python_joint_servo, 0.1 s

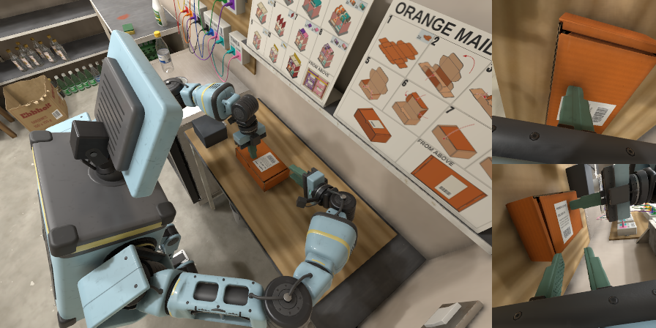R joints 132 47 -112 74 -6 63 -2, 607 -179 1016, 1 94 -35, 0 35 94, 30. L joints 123 14 -81 80 96 -87 157, 553 -12 971, 1 -24 -97, 100 1 1, 0. Torso joints 367. Base. Camera 235 -457 1713, 30 47 -83, 83 -55 -1
right.servo_j([2.297, 0.813, -1.948, 1.290, -0.107, 1.096, -0.030])
right.gripper.move(0.030)
left.servo_j([2.140, 0.239, -1.406, 1.389, 1.671, -1.526, 2.743])
left.gripper.move(0.000)
torso.move(0.367)
base.move(0.000, 0.000, 0.000)

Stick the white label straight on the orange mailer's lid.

left.servo_j([2.150, 0.236, -1.398, 1.384, 1.678, -1.537, 2.744])
left.gripper.move(0.015)
